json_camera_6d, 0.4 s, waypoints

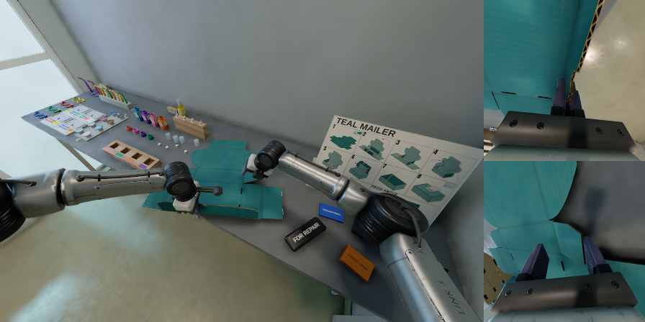R 43 51 683, -32 42 85, 92 34 19, 60. L -170 168 582, 5 69 72, -11 72 -68, 2. Head 0 47. Camera 1351, 0 -68 -73
{"right": {"position": [0.043, 0.051, 0.683], "rotation": [0.212, -0.843, 0.494, 0.922, 0.341, 0.185], "gripper": 0.060}, "left": {"position": [-0.170, 0.168, 0.582], "rotation": [0.992, 0.050, -0.112, -0.113, 0.723, -0.681], "gripper": 0.002}, "head": [-0.001, 0.821]}

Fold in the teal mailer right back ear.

{"right": {"position": [0.000, 0.033, 0.670], "rotation": [0.204, -0.843, 0.497, 0.934, 0.320, 0.161], "gripper": 0.060}, "left": {"position": [-0.167, 0.170, 0.585], "rotation": [0.991, 0.078, -0.110, -0.132, 0.721, -0.681], "gripper": 0.000}, "head": [0.002, 0.821]}
